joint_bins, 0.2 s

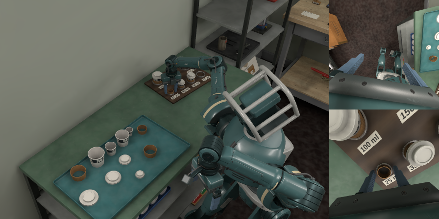R joints 72 125 -102 69 -70 69 -144, 15 -750 32, 0 0 -100, -99 13 0, 50. L joints 156 31 -121 85 -37 105 -134, 377 176 428, 0 0 -100, 0 -100 0, 110. Torso joints 370. Base. Camera 820 736 1422, -34 -66 -67, -90 44 2

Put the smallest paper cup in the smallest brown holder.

127 129 130 128 128 129 128 115 128 128 128 128 128 128 128 255 128 128 128 128
